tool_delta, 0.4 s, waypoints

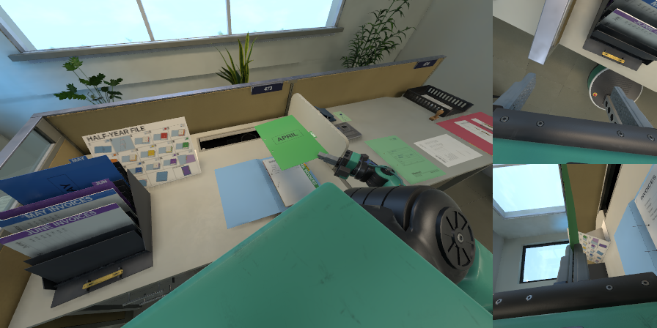R 301 486 451, -81 6 58, 10 99 3, 0. L -685 286 -21, 0 100 0, 83 0 56, 110. Base. Head -34 50. Camera 719, 0 77 64, 100 0 0

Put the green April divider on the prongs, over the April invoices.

R495568439498508509501 L500500500500500500500 B500500500
